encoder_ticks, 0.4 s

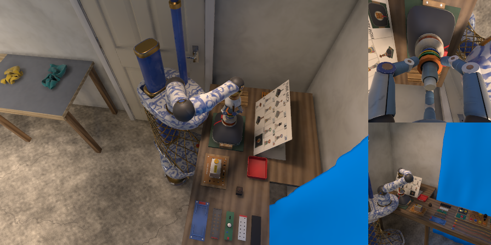R joints 36 60 95 131 -60 72 -105, 317 187 249, -6 4 -100, -96 -28 5, 48, tips 0 -32 146, 28 16 147, -28 16 147. Torso joints 589. Base. Camera 786 -461 1366, -45 30 -84, 65 75 -8
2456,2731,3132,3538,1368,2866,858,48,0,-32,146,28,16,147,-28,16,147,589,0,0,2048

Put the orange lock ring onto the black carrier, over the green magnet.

2456,2732,3131,3538,1367,2866,858,54,0,-35,146,31,18,147,-30,17,147,589,0,0,2048
